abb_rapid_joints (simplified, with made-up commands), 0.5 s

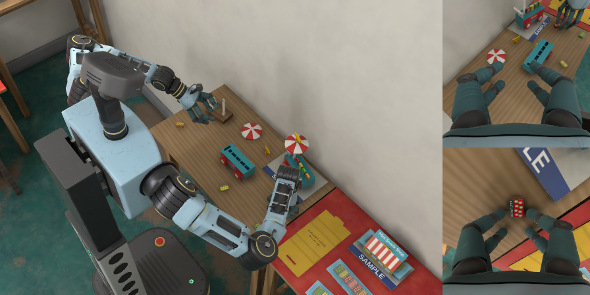R joints 35 55 -53 97 60 -82 78, 448 -302 16, 0 0 -100, 72 -70 0, 32, tips 19 -24 131, 19 24 131, -19 24 131, -19 -24 131. L joints 58 70 -80 129 61 -32 100, 449 102 170, 44 -62 -64, -81 -58 0, 40, tips 19 28 131, 19 -28 131, -19 -28 131, -19 28 131. Torso joints 719. Base. Camera -230 -840 1578, 35 46 -81, 78 -63 -2
T_ROB_R: MoveAbsJ [34.8,55.0,-53.0,96.9,60.2,-82.2,78.2], v10, fine, tool0;
T_ROB_R: g_MoveTo 31.7;
T_ROB_R: Set_thumb [18.8,-24.0,131.3];
T_ROB_R: Set_index [18.6,23.8,131.1];
T_ROB_R: Set_middle [-18.6,23.8,131.1];
T_ROB_R: Set_ring [-18.6,-24.0,131.2];
T_ROB_L: MoveAbsJ [58.2,70.1,-80.1,129.0,61.4,-31.5,99.5], v10, fine, tool0;
T_ROB_L: g_MoveTo 39.9;
T_ROB_L: Set_thumb [18.6,27.9,131.1];
T_ROB_L: Set_index [18.6,-28.2,131.2];
T_ROB_L: Set_middle [-18.6,-27.8,131.0];
T_ROB_L: Set_ring [-18.6,27.9,131.1];
Set_torso [719.2];
Set_base [0.0,0.0,0.0];

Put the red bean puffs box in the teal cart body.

T_ROB_R: MoveAbsJ [34.7,55.1,-53.0,96.9,60.2,-82.1,78.1], v10, fine, tool0;
T_ROB_R: g_MoveTo 1.9;
T_ROB_R: Set_thumb [18.8,-12.8,131.3];
T_ROB_R: Set_index [18.6,13.4,131.2];
T_ROB_R: Set_middle [-18.6,13.3,131.2];
T_ROB_R: Set_ring [-18.6,-13.4,131.2];
T_ROB_L: MoveAbsJ [67.6,46.5,-78.3,105.9,87.1,-43.8,97.6], v200, fine, tool0;
T_ROB_L: g_MoveTo 23.5;
T_ROB_L: Set_thumb [18.6,18.3,130.1];
T_ROB_L: Set_index [18.6,-16.0,129.2];
T_ROB_L: Set_middle [-18.6,-16.7,128.9];
T_ROB_L: Set_ring [-18.6,16.8,129.0];
